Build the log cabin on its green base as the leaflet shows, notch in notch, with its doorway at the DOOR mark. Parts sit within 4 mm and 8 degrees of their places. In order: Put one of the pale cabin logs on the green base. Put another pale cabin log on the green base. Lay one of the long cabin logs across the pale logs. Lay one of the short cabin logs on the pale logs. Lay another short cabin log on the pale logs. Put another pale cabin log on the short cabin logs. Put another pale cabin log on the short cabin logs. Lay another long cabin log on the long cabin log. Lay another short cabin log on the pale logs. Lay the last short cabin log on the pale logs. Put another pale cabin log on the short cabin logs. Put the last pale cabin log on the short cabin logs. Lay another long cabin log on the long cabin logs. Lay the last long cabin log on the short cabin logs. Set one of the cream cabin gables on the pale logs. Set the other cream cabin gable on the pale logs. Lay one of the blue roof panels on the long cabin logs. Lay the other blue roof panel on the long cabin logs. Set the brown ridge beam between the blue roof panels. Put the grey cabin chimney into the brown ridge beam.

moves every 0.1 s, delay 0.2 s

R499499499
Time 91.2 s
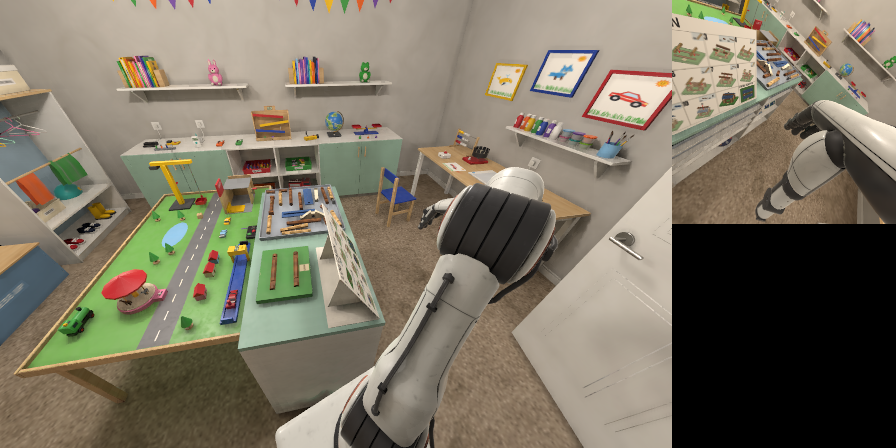C538 R595631405500600500453500588136t521485675i530648677m506649678r482650673l460647646e547541305 E472538

hold
Ri501500500m501500500r500485502l500497502
Ri503500500m502500500r501441491l502469509
Rm503500500r502417458l509424494
Ri502501500r503433425l510416453
Rr502472437l506450436
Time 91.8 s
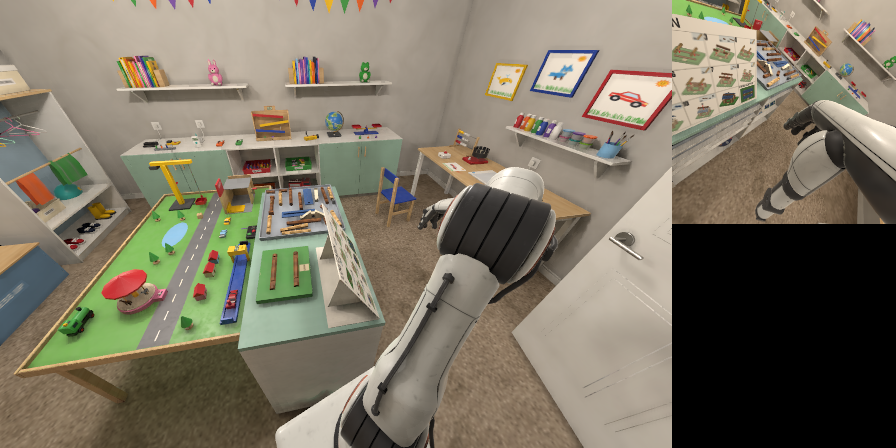C538 R595631405500600500453500588136t521485675i532648677m507649678r483603669l462623654e547541305 E472538

Rl501488454
Rl500502481
Ri501499500r500500497
Rt500506502i501494501m500494500l501501496
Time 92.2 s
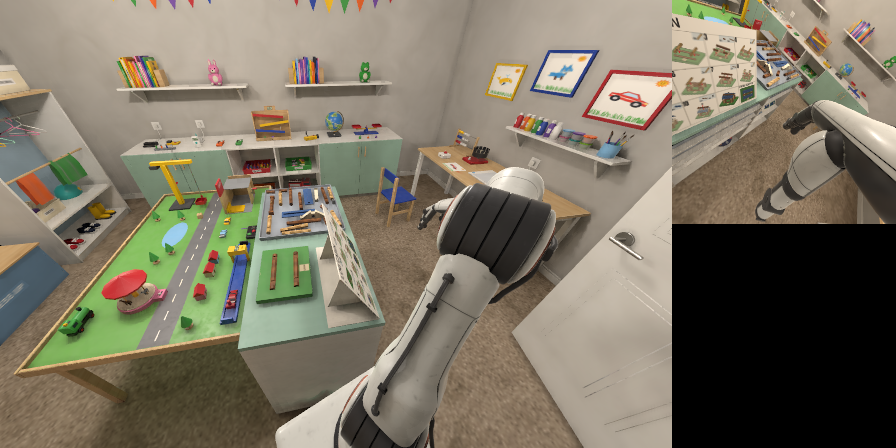C538 R595631405500600500453500588136t521484675i533648677m509649678r485557596l469554590e547541305 E472538

Rt500511501i500490500m500488500
Rt500511501i500494499m500488500
Rt500511500i500496498m500488500
Rt500511500i500493499m500488500
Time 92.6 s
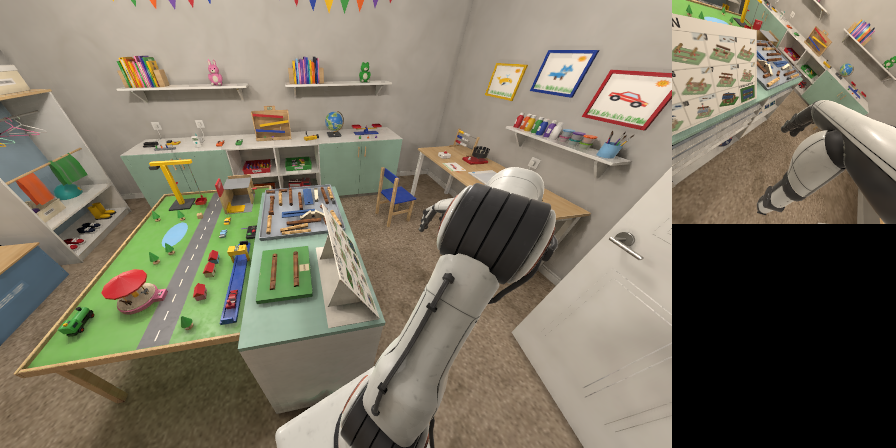C538 R595631405500600500453500588123t522493677i533636680m509640678r485557593l470555585e547541305 E472538

Rt500511500i500489500m500488500
Rt500511500i500489500m500488500
Rt500511500i500488500m500488500
Rt500510500i500489500m500488500
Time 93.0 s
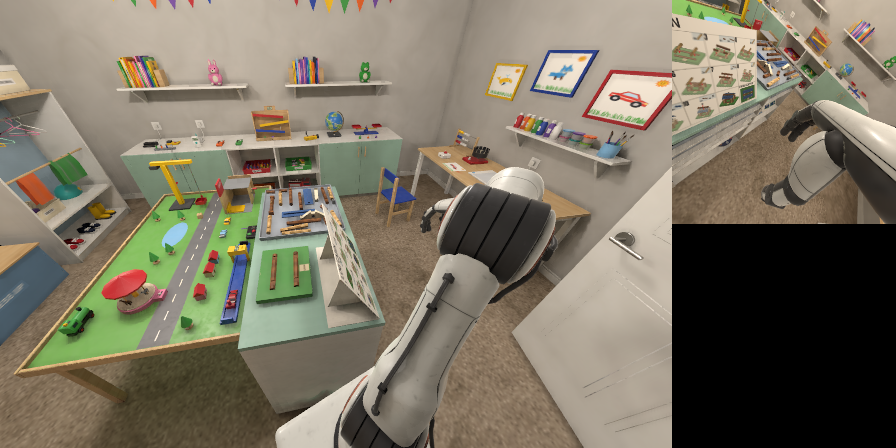C538 R595631405500600500453500588101t522505677i533628678m509626678r485557593l470555585e547541305 E472538

Rt500509500i500488500m500488500
Rt500509500i500488500m500488500
Rt500509500i500488500m500488500
Rt500510500i500488500m500488500
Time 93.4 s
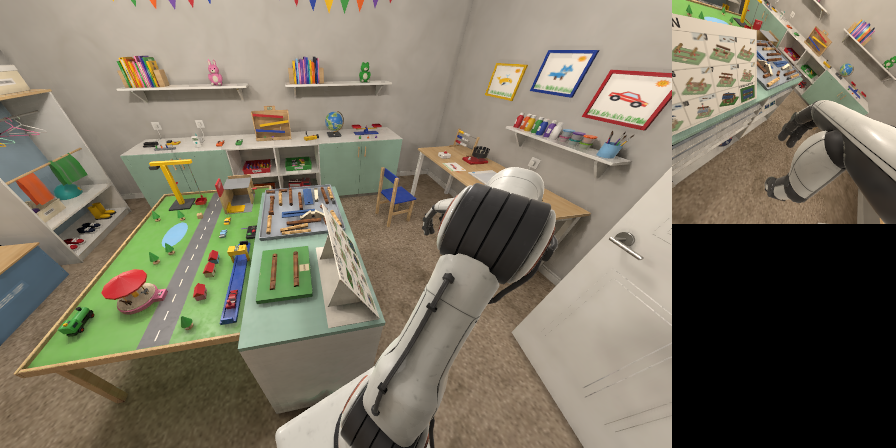C538 R595631405500600500453500588069t522520677i533611678m509608678r485557593l470555585e547541305 E472538

Rt500510500i500487500m500490500
Rt500511500i500494500m500495500
Rt500511500i500495500m500497500
Rt500507498i500495498m500495498r500501499l500500498
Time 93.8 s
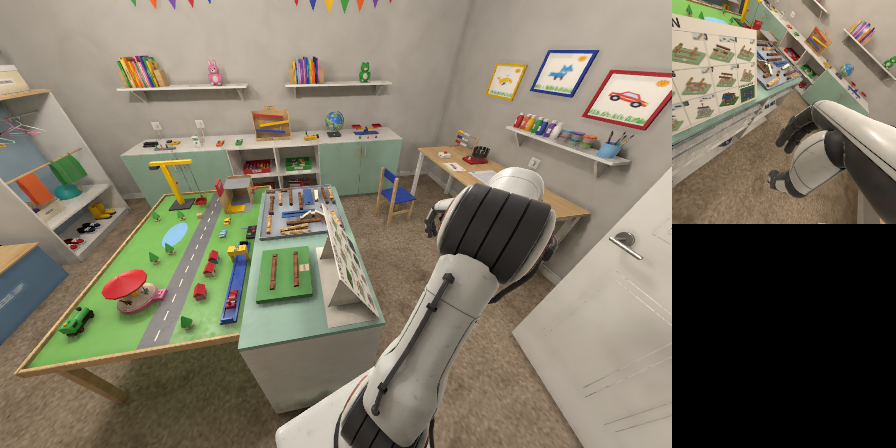C538 R595631405500600500453500588044t522531677i533596678m509595678r485557593l470555585e547541305 E472538

Rt500501500i500498500m500499500r500500501l501500500
Rt500503500i500498500m500499500r500500501
Rt501513497i499495499m500495498r500501497l501501498
Rt500501500i500501500m500501500r500501500l500501500
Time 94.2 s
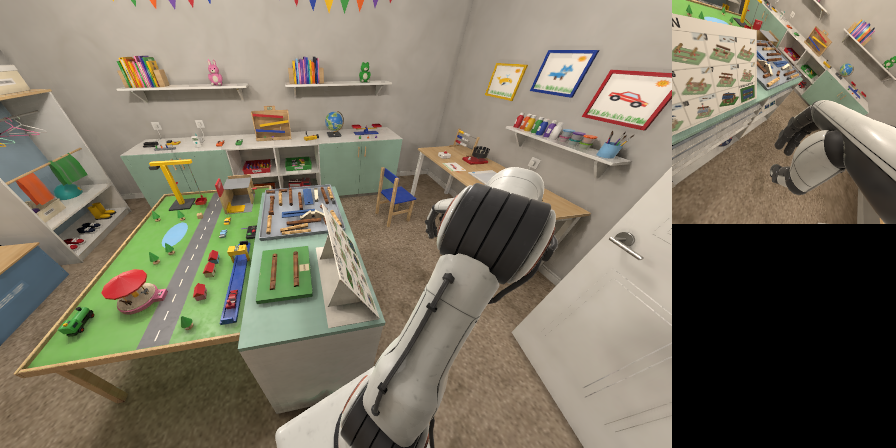C538 R595631405500600500453500588030t522540676i533591678m509590677r486557594l470555584e547541305 E472538

Rr500500501l500500501
hold
hold
hold
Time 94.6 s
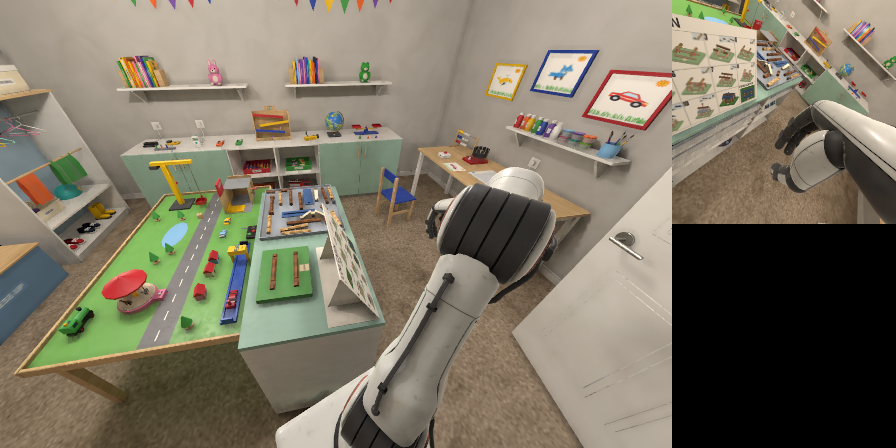C538 R595631405500600500453500588027t522542676i533591678m509591677r486557594l470556585e547541305 E472538

hold
hold
R498498499
hold
R499499499
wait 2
R499499499 B499498502
B497494507
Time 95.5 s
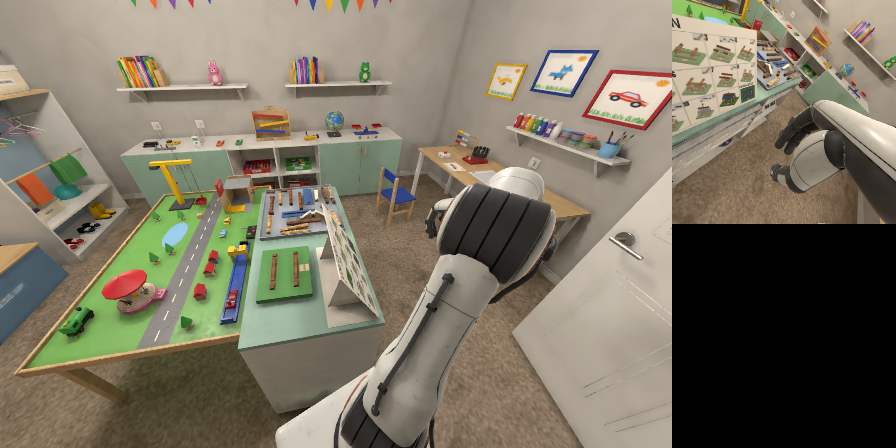C538 R595631405500600500453500588029t521542676i533591678m509591678r486557594l470556585e547541305 E472538

B494488513
B490482520
B487476527
B485471534
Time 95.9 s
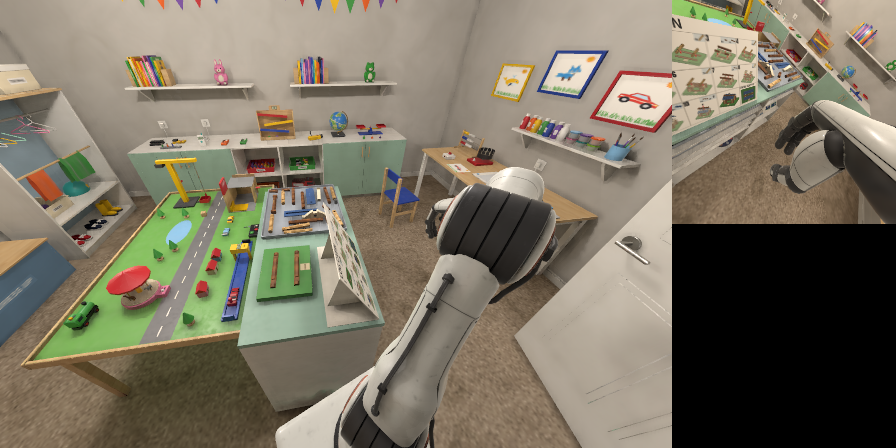C538 R595631405500600500453500588029t522542676i533591678m509591678r486557594l470556585e547541305 E472538

B482465540
B480460545
B478456550
B476452555
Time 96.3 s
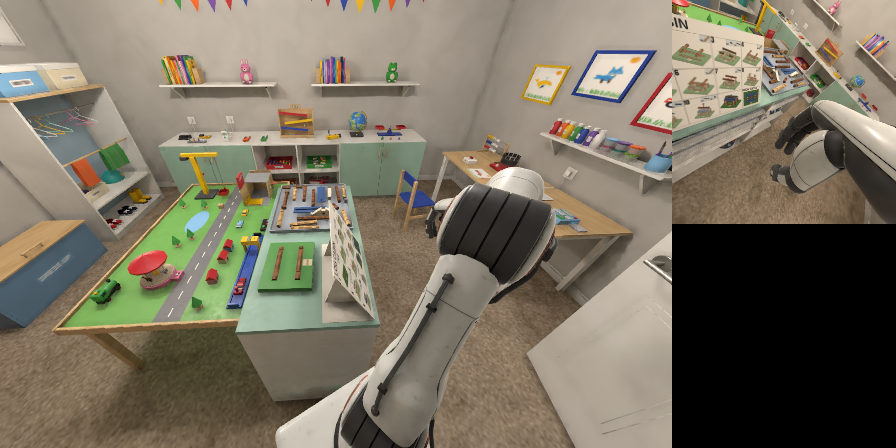C538 R595631405500600500453500588029t521542676i533591678m509591678r486557594l470556585e545541304 E472538

B474447560
B473444563
B472441567
B471439569
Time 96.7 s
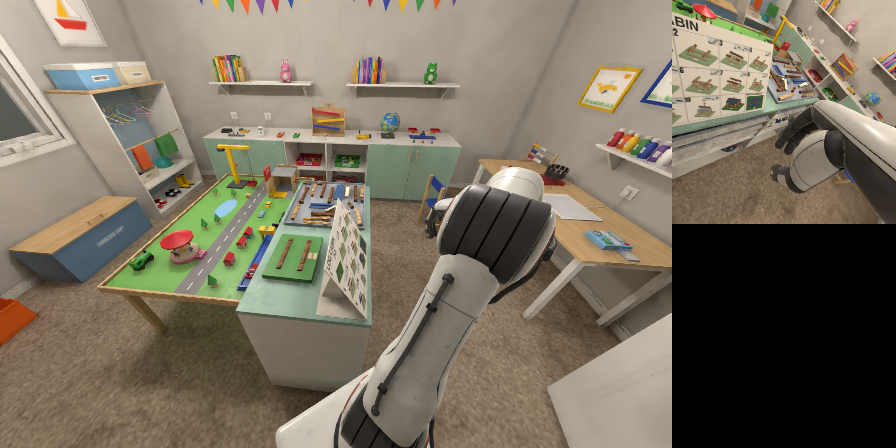C538 R595631405500600500453500588029t521542676i533591678m509591678r486557594l470556585e544541304 E472538

B470436572
B470435572
B470436572
B469435573
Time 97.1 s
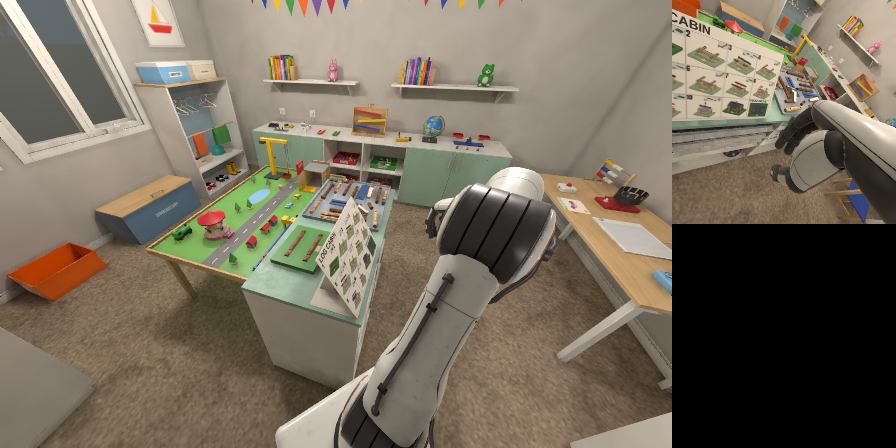C538 R595631405500600500453500588029t521541676i533591678m509591678r486557594l470556585e547541305 E472538

B470437571
B470437572
B471439569
B472441566
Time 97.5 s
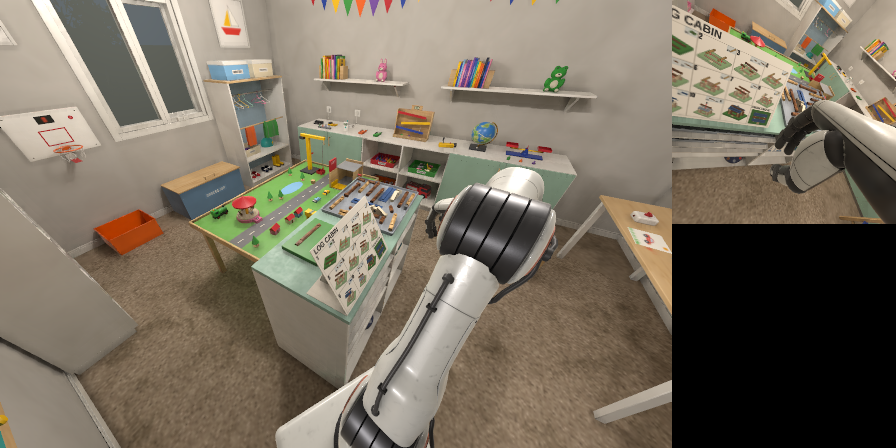C538 R595631405500600500453500588029t521541676i533591678m509591678r486557594l470556585e547541305 E472538

B473444563
B475448559
B477453554
B478456550
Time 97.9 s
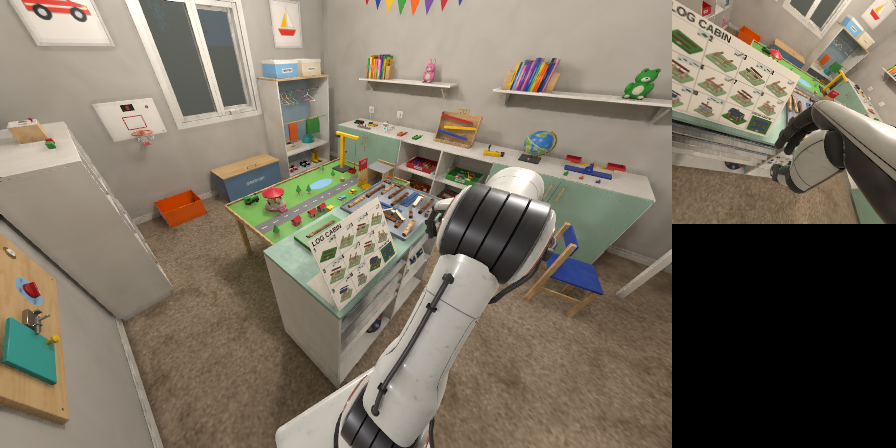C538 R595631405500600500453500588029t521541676i533591678m509591678r486557594l470556585e544541304 E472538

B480461544
B483466539
B486473532
B488478526
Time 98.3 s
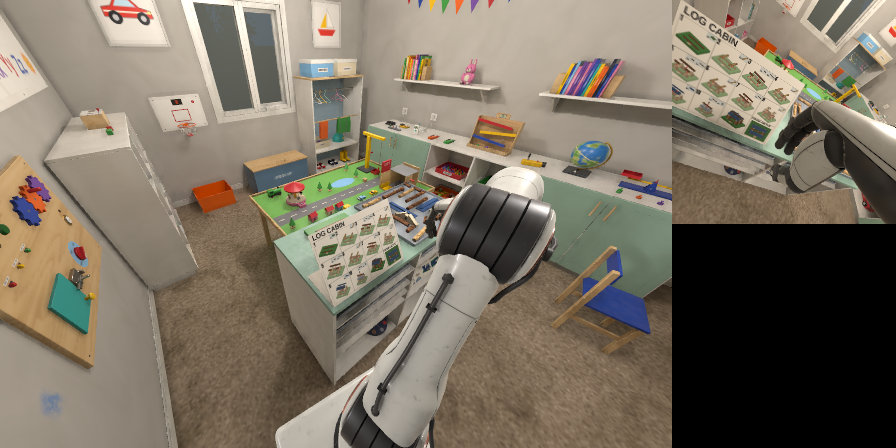C538 R595631405500600500453500588029t521541676i533591678m509591678r486557594l470556585e546541305 E472538

B491484519
B494489512
B497495506
B500497502
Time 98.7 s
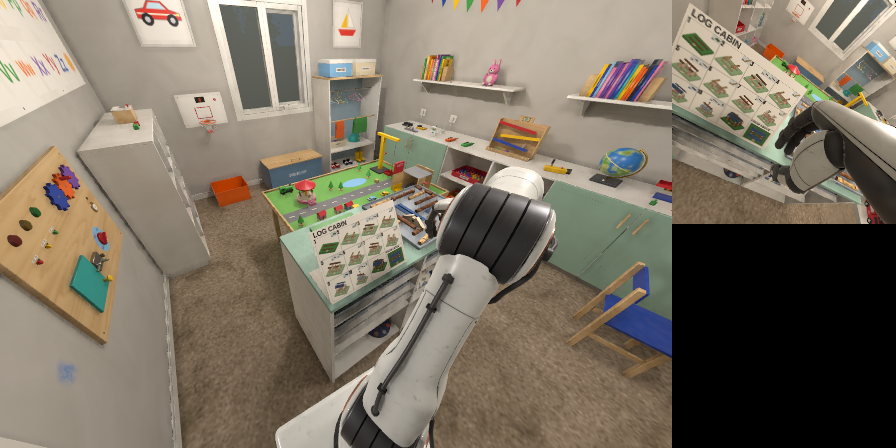C538 R594631405500600500453500588029t521541676i533591678m509591678r486557594l470556585e546541304 E472538

B501493500
B501486500
B502480501
B503474502
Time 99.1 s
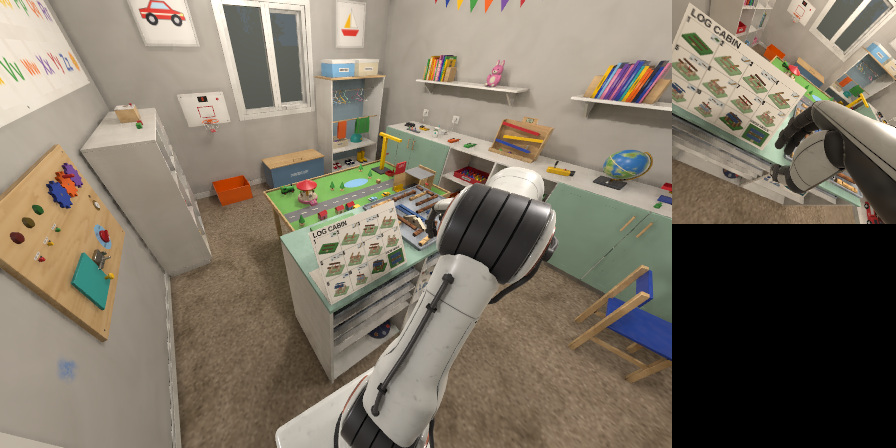C538 R595630405500600500453500588029t522541676i533591678m509591678r486557594l470556585e546541304 E472538

B503468502
B503462502
B504458502
B505453503
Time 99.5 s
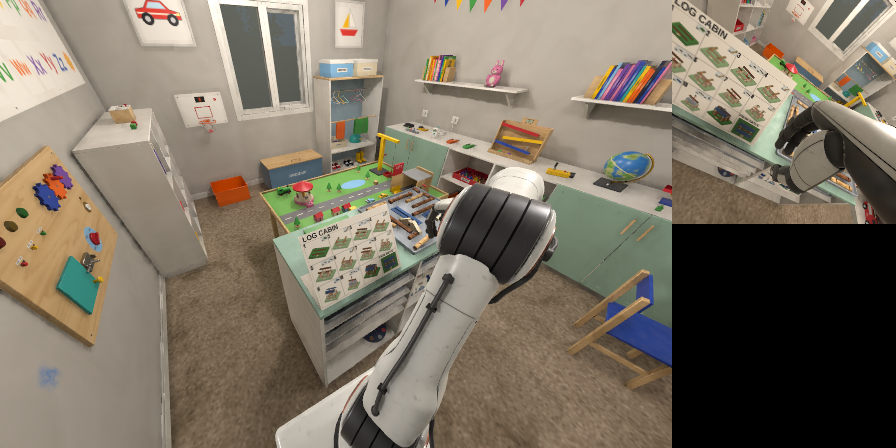C538 R595630405500600500453500588029t522541676i533591678m509591678r486557594l470556585e547541305 E472538

B505448504
B505443504
B505440503
B506437504
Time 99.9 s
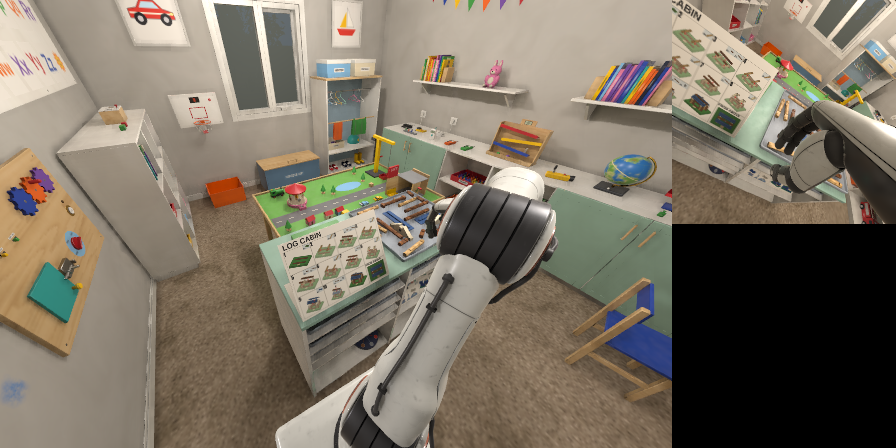C538 R595631405500600500453500588029t522541676i533591678m509591678r486557594l470556585e544541303 E472538

B506434504
B506432504
B507430505
B507429505
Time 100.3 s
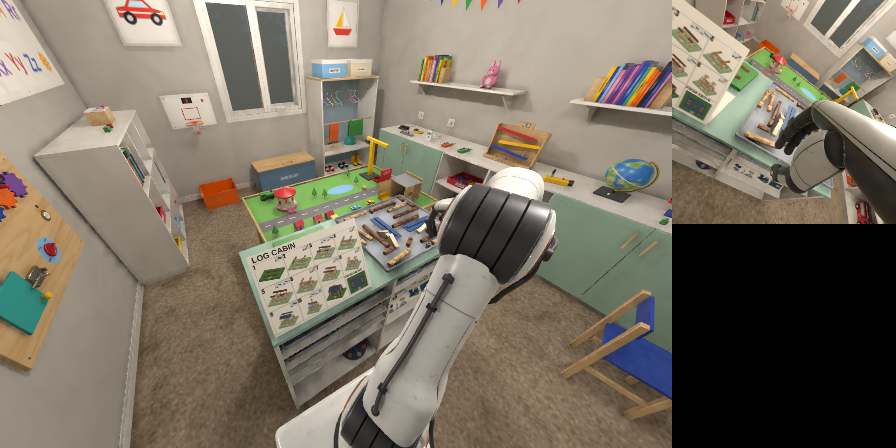C538 R595631405500600500453500588029t522541676i533591678m509591678r486557594l470556585e543541302 E472538

B507428504
B507428504
B507428505
B507429505
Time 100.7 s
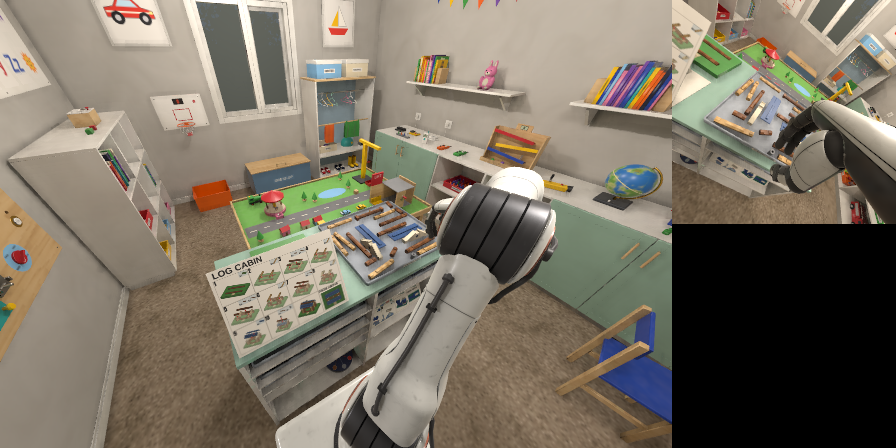C538 R595631405500600500453500588029t522541676i533591678m509591678r486557594l470556585e546541305 E472538

B506432504
B506433504
B506435504
B506438504
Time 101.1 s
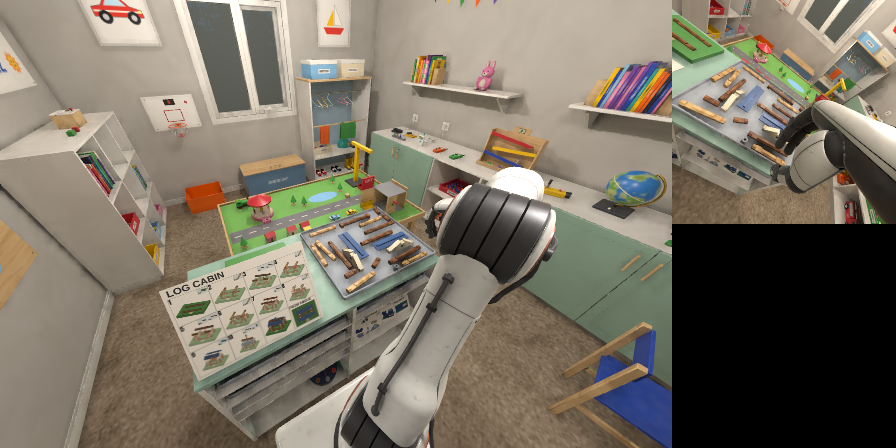C538 R595631405500600500453500588029t522541676i533591678m509591678r486557594l470556585e543541302 E472538

B506443504
B505446504
B504451503
B504455503
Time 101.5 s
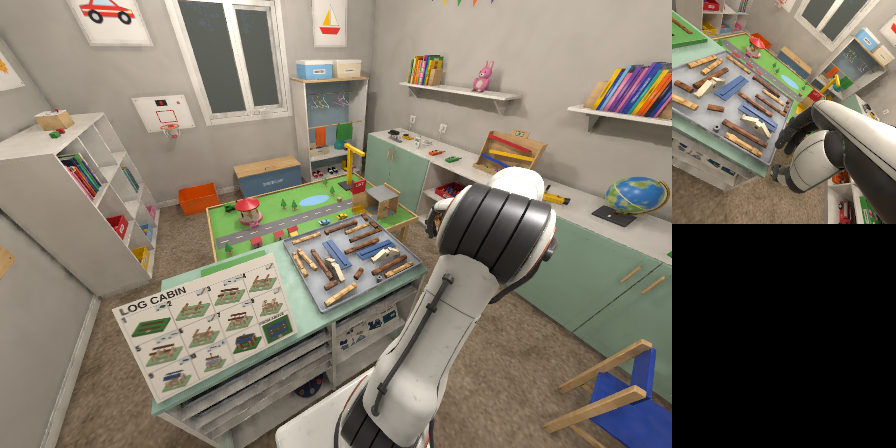C538 R595631405500600500453500588029t522541676i533591678m509591678r486557594l470556585e544541303 E472538

B504459503
B503465502
B503472501
B502478501
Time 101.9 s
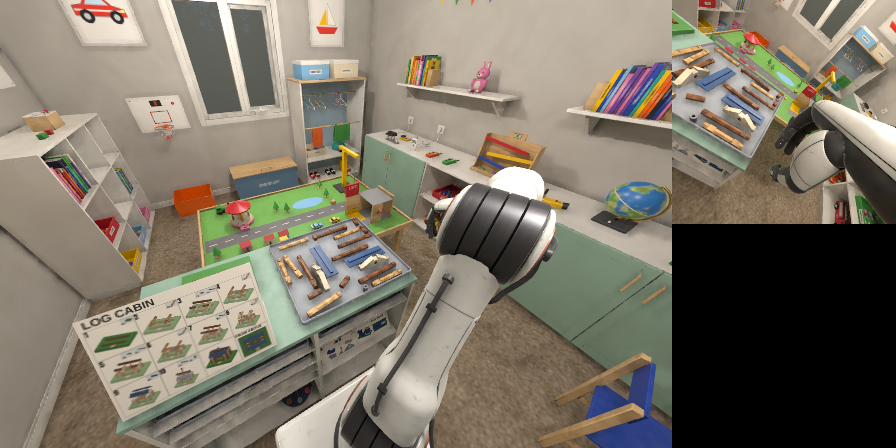C538 R595631405500600500453500588029t522541676i533591678m509591678r486557594l470556585e544541303 E472538

B501483501
B501489501
hold
hold
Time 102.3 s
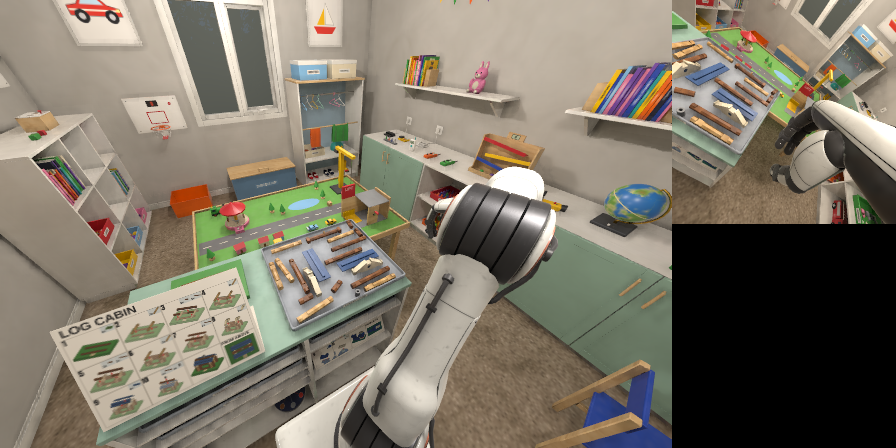C538 R595631405500600500453500588029t522541676i533591678m509591678r486557594l470556585e546541304 E472538

hold
hold
hold
E507503
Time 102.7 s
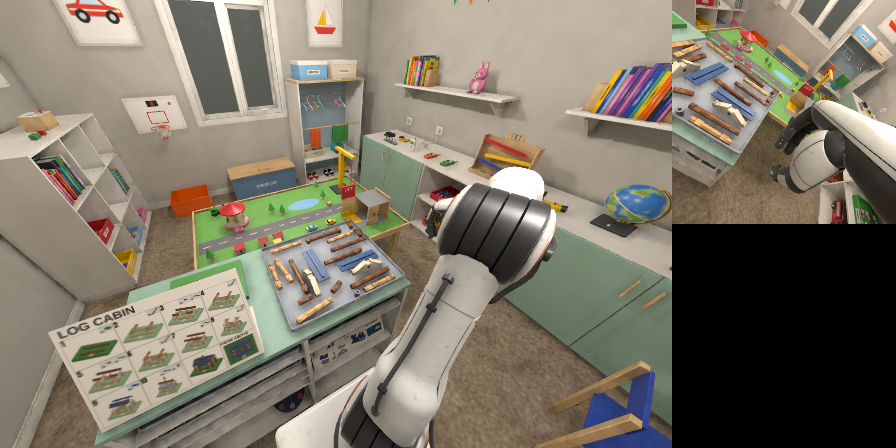C538 R595631405500600500453500588029t522541676i533591678m509591678r486557594l470556585e546541305 E472538

E529511
E560522
E586531
E595534
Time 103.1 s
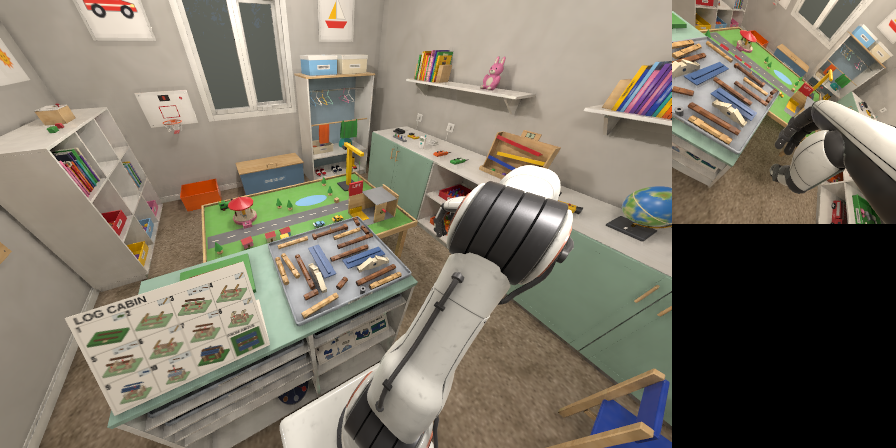C539 R601630401500600500457500590029t522541676i533591678m509591678r486557594l470556585e549541303 E474539

E581529
E551518
hold
hold
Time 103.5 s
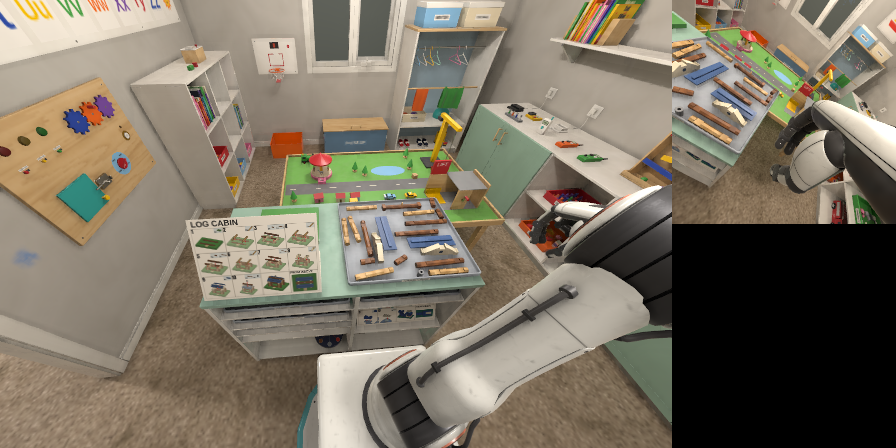C546 R656628355500600500492500600029t522541676i533591678m509591678r486557594l470556585e572538282 E495546

hold
hold
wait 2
R493496506t500504500i500497500m500497500
R486494514t500509500i500492500m500492500
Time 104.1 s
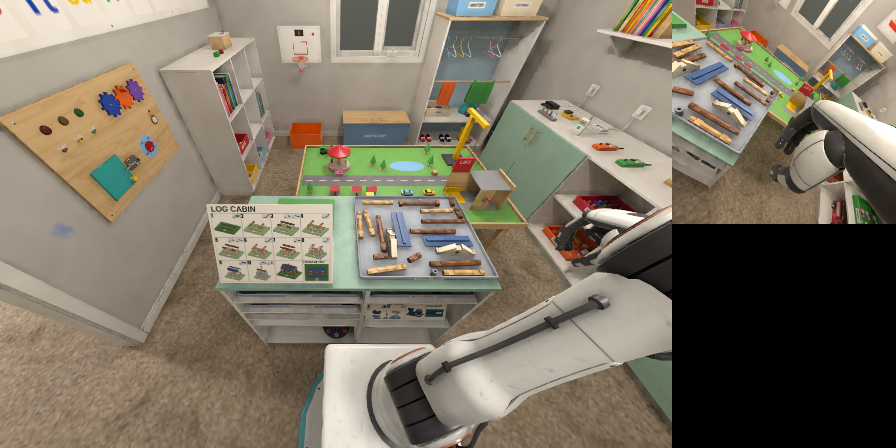C548 R666627341500600500501500600029t522541676i533591678m509591678r486557594l470556585e576537276 E500548

R476501524t500505500i500493500m500490500
R469510531t500504500i500495500m500495500
R465514535t500501500i500499500m500501500
R464513535t500508498i500496499m500498499r500500499l501500498
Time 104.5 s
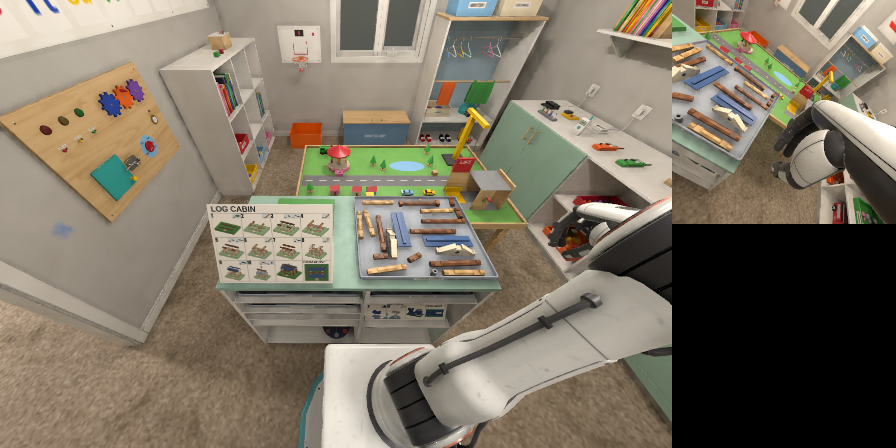C548 R661627347500600500501500600015t522548677i533585678m509584678r486557594l470556585e573536277 E500548

R464513535t500501500i500498500m500498500r500499500l501500500
R464513535t500504499i500498499m500498499r500500499l500500499
R464513534t501513496i499493498m500494498r500501497l500500497
R464514534t500501500i500499500m501500500r500501500l500500501
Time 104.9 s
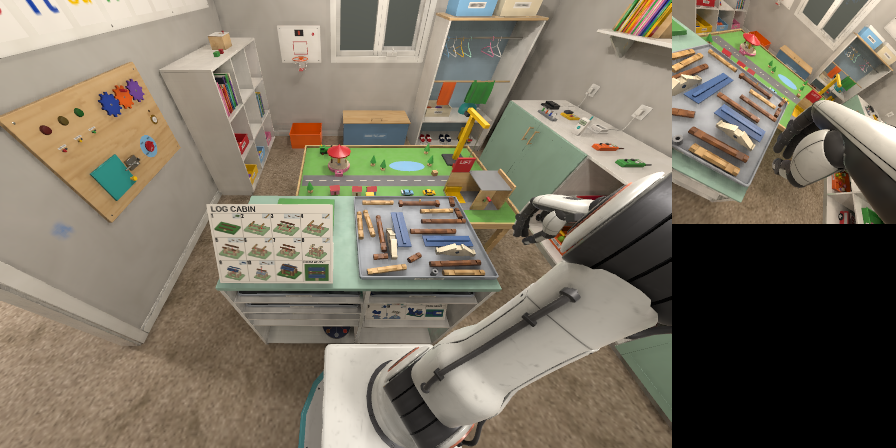C548 R646634363500600499501501600007t522553676i534581678m509581677r486557593l470556584e567535280 E500548

R464514535t500505498i499498499m500497499r500500499l501500499
R464514535t499492503i501504502m500503502r500500502l501500502
R464514534i501503501
R464513535
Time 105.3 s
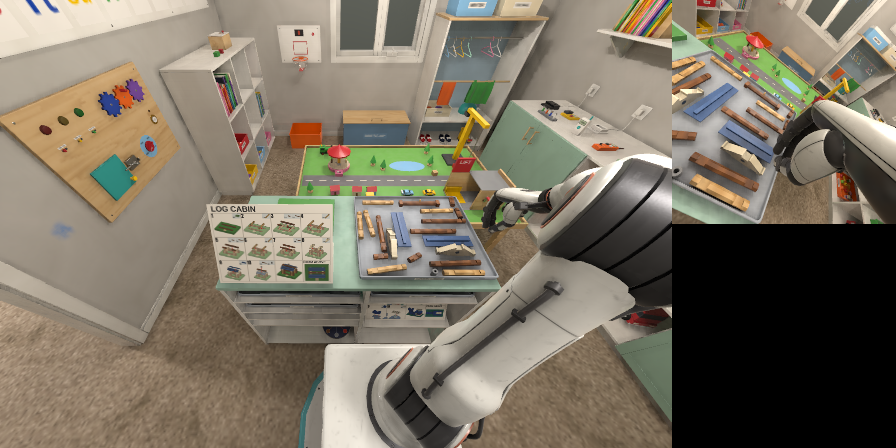C548 R632639377500600499501501600000t522558674i533578677m509579676r486558592l470556584e563534284 E500548

R464513535
R465514534
R464514535
R464513535
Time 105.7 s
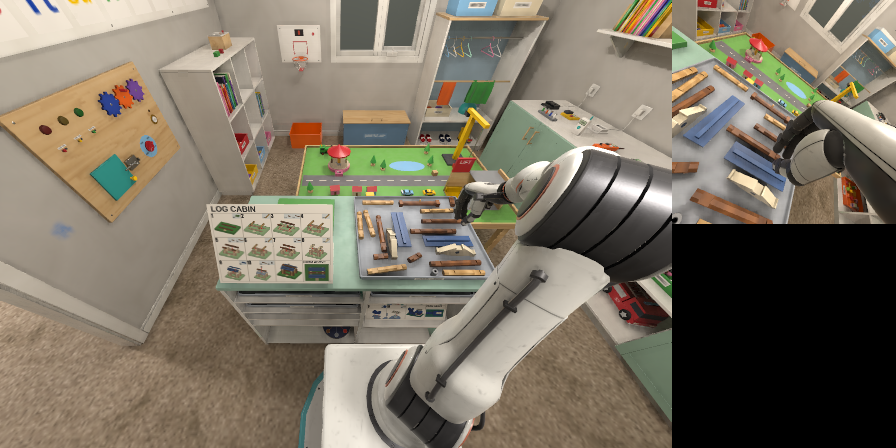C548 R615646394500600499501501600008t521552677i534581678m509581678r486558594l470556585e561535290 E500548

R465513535
R465513535
R465514534
R464513535
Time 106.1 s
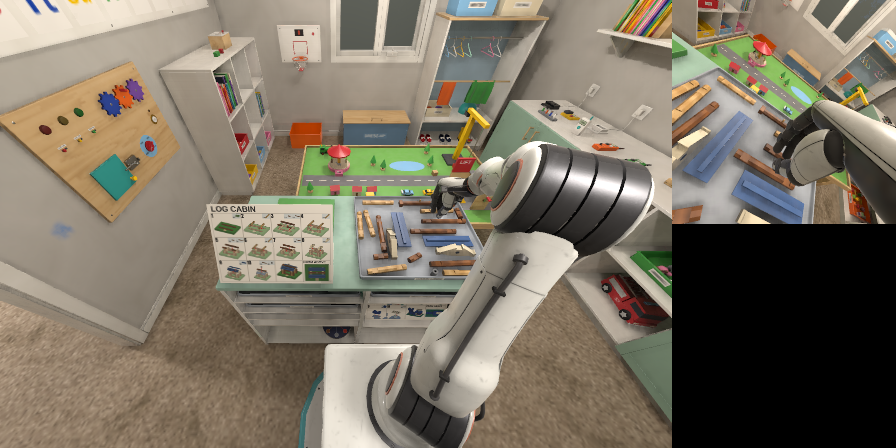C548 R600653410500600499501501600008t521552677i534581678m509581678r486558594l470556585e559538299 E500548

R465513534
R465513535
R466513535
R465513535
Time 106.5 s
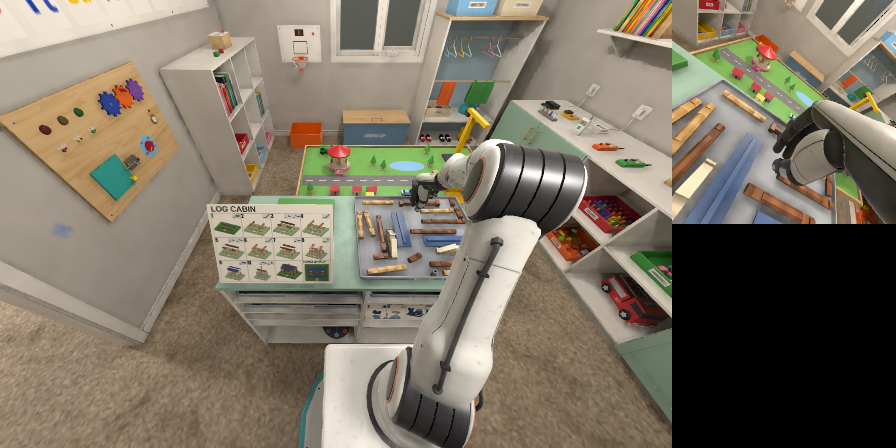C548 R584659426500600499501501600008t521552677i534581678m509581678r486558594l470556585e556544309 E500548

R465513534
R465513535
R465514535
R466513534
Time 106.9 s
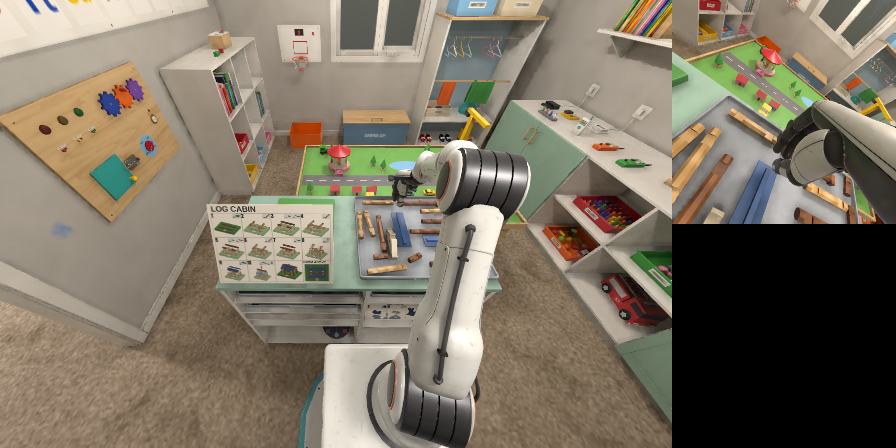C548 R569666441500600499501501600008t521552677i534581678m509581678r486558594l470556585e552551320 E500548

R472510528502501500500
R481507519
R490503509
R498500503
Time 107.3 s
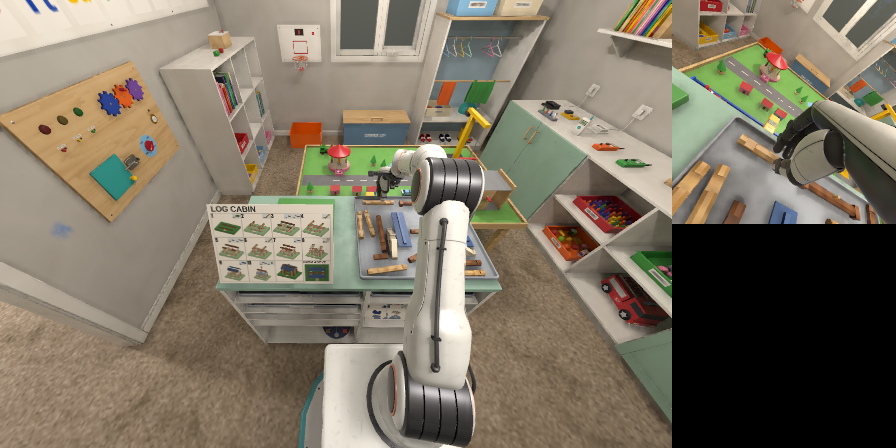C548 R556671454500600498501502600008t521552677i534581678m509581678r486558594l470556585e547561331 E500548

hold
hold
hold
hold
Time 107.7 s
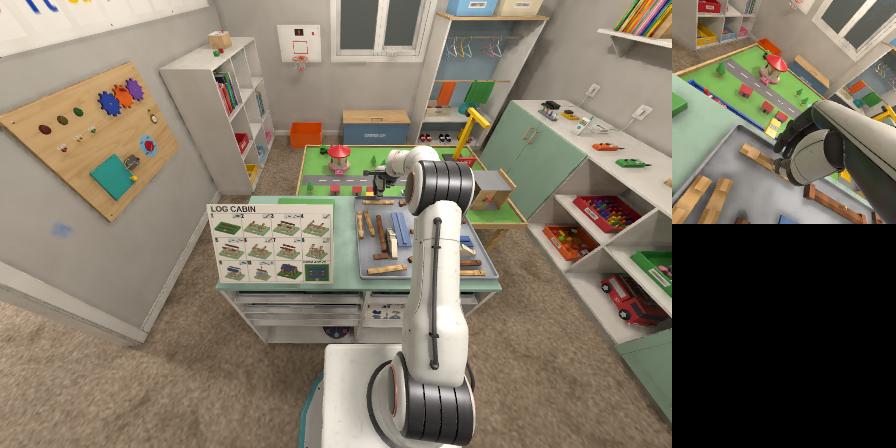C548 R553673458500600500502500600008t521552677i534581678m509581678r486558594l470556585e546563332 E500548

R501499499
R502499499
hold
hold
hold
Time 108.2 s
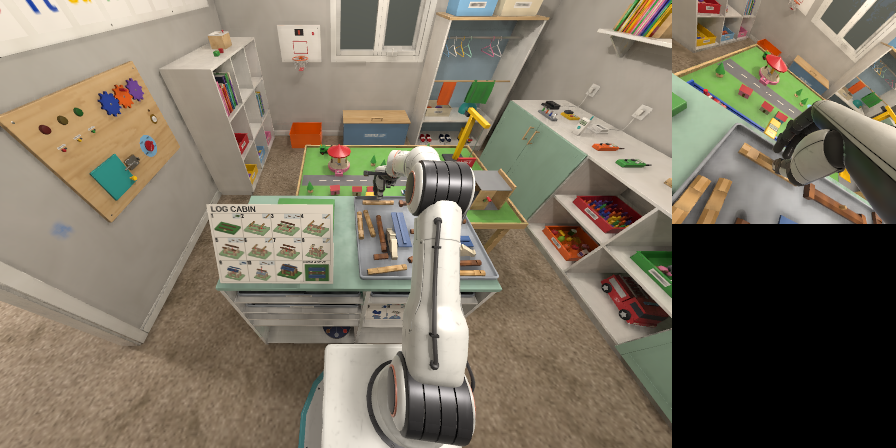C548 R553673458500600500502500600008t521552677i534581678m509581678r486558594l470556585e546563332 E500548

R501507498
R502515496
R502518495
R501513495
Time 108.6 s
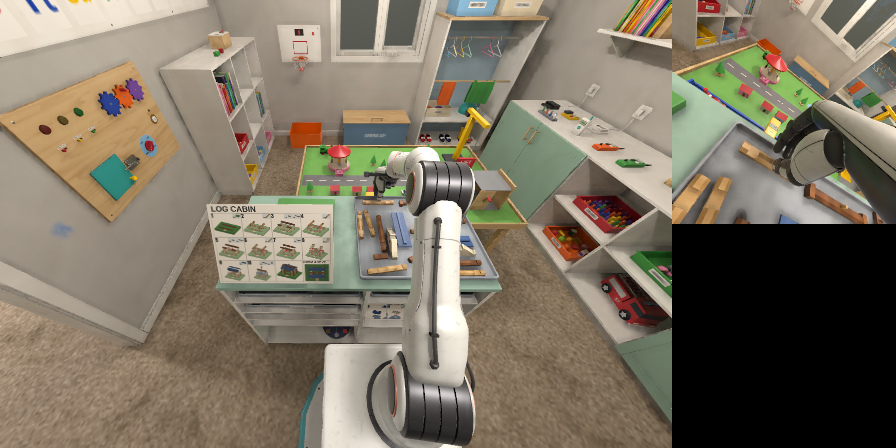C548 R554675458500600500501500600008t521552677i534581678m509581678r486558594l470556585e547563333 E500548

R500508490
R500502487
R500500490
hold
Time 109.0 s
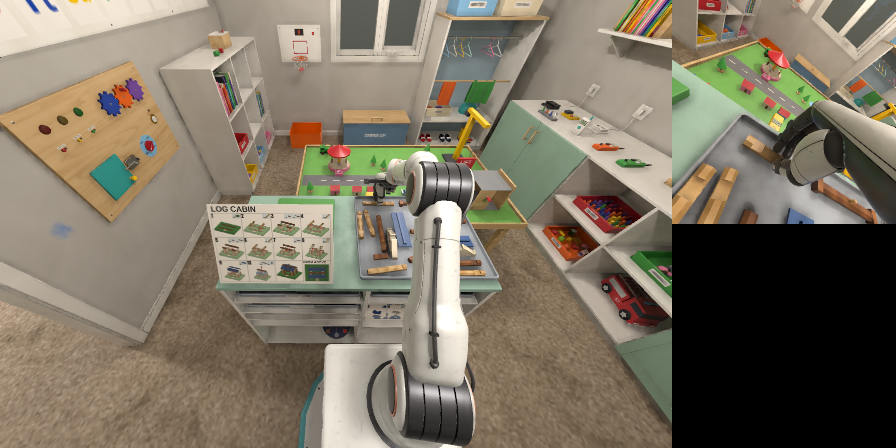C548 R554680455500600500502500600009t521552677i534581678m509582678r486558594l470556585e547564333 E500548

hold
Rt500498500i499502501m500502500
Rt501491499i500509500m500509499
Rt501487499i500513500m500513499
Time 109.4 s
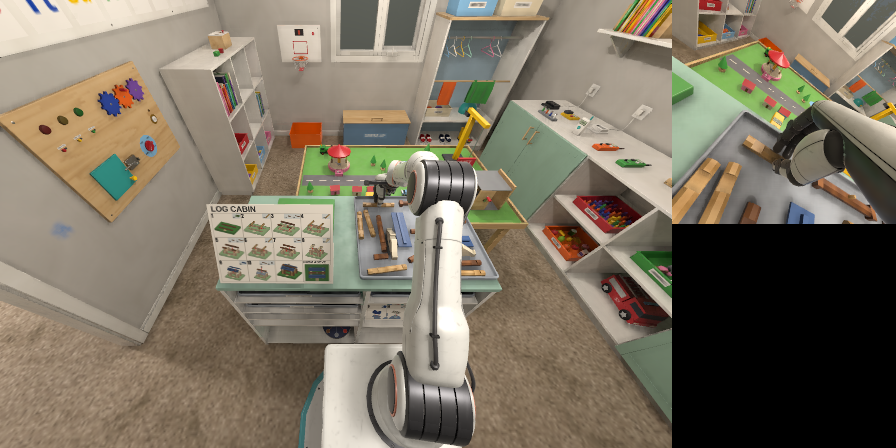C548 R554680454500600500502500600009t521551677i534581678m509582678r486558594l470556585e547562332 E500548

Rt500491500i500510500m500509500
Rt500497500i500503500m500502500
Ri500498500m500499501
Rt500501500
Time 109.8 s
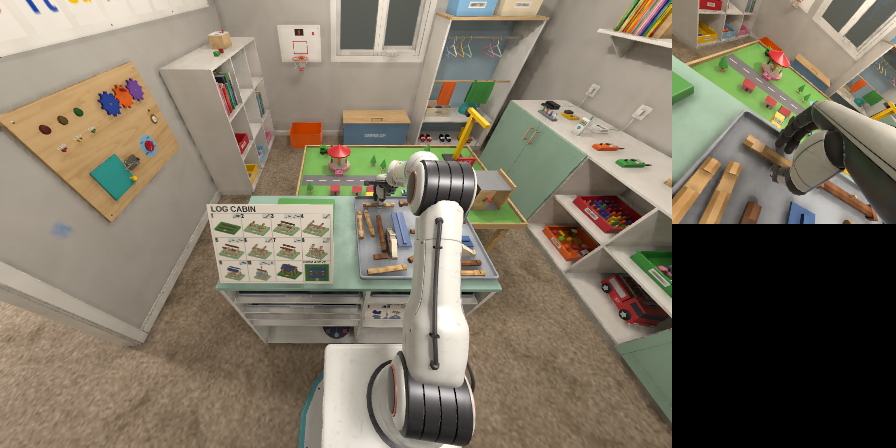C548 R554681453500600500502500600032t522540676i534593678m509593677r486558594l470556585e547563332 E500548

Rm500499500
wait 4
R500500499
R500504499
R500507499500501500500
R500505500
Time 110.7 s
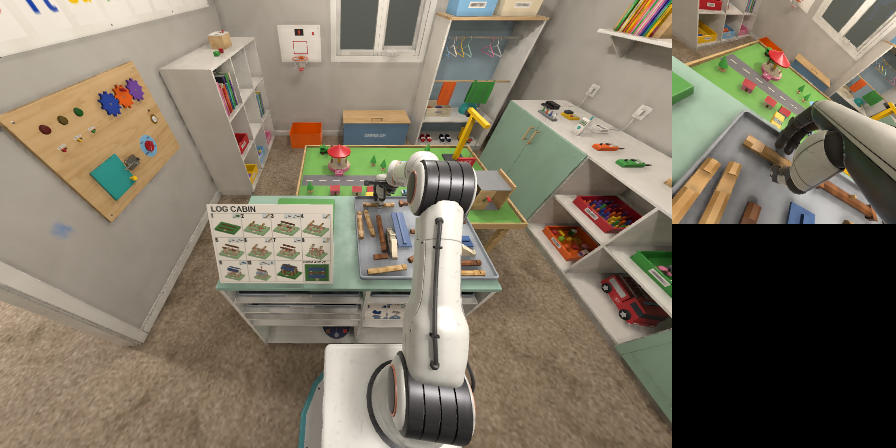C548 R554680454500600500502500600030t522541676i534592678m509592678r486558594l470556585e547563332 E500548

R500501500
hold
hold
Rt500504500i500495500m500495500
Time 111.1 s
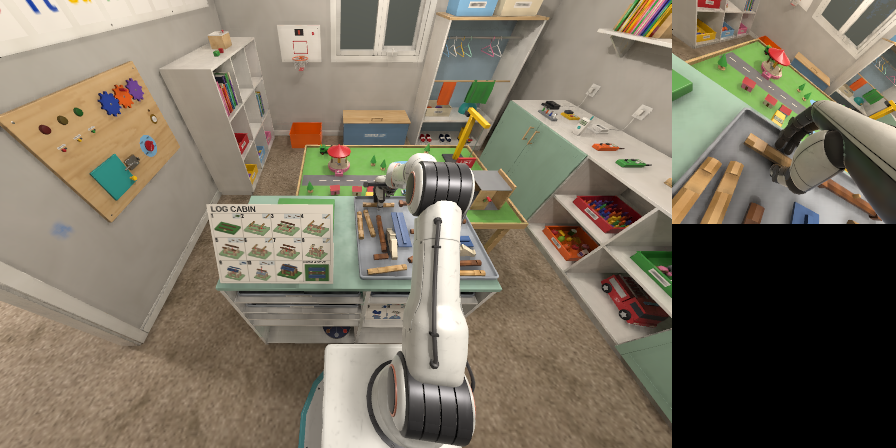C548 R554683454500600500502500600030t522541676i534592678m509592678r486558594l470556585e547564333 E500548

hold
Ri500495500m500495500
Rt499503500i500495500m500495500
Rt499503500i500494500m500495500
Rt499500500i500499500m500500499
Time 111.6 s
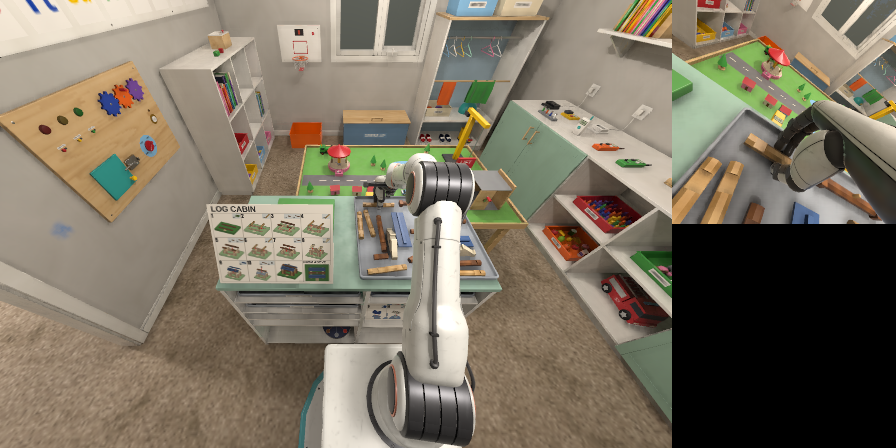C548 R554683454500600500502500600021t522544676i534586678m509586678r486558594l470556585e547564333 E500548

Rt501506499i499498499m500499499r500500499l500500499
Rt501511497i499496498m500496498r500500496l500500496
Rt502514496i499494498m500494498l501500496
Rr500500496l501501496
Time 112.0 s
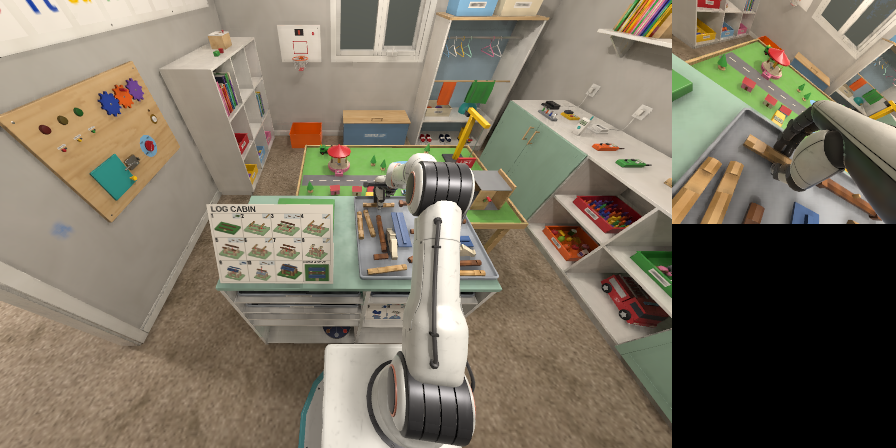C548 R554683454500600500503500600019t521545677i534584678m509585678r486558593l470556584e547564333 E500548

Rt501513497i499492498m499493498r500500496l501501496
Rr500500496
Rr500501496l500501497
Rr500501496l500501497
